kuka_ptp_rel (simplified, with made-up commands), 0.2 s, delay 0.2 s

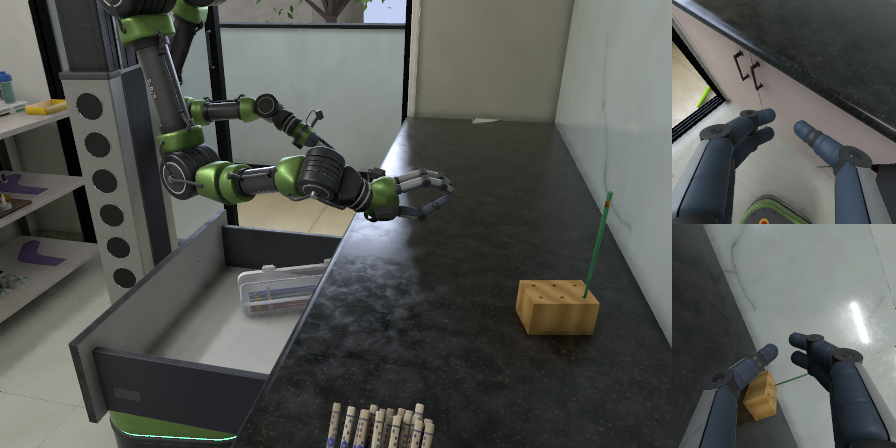R joints 29 8 98 42 -69 -32, 678 -378 364, 99 14 6, -2 -29 96, 12, tips 0 -15 146, 12 14 147, -12 15 147. L joints -4 -36 131 26 -39 88, 420 218 247, 69 32 -65, 42 -91 0, 20, tips 0 20 145, 12 -18 147, -12 -18 147. Torso joints 603. Base. Camera 557 -1309 727, -8 91 -42, 100 8 -1

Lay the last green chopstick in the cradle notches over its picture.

R: PTP_REL {A1 -0.66, A2 6.09, A3 -7.51, A4 7.21, A5 4.99, A6 7.74}
R: GRIP(12.9)
L: GRIP(19.7)
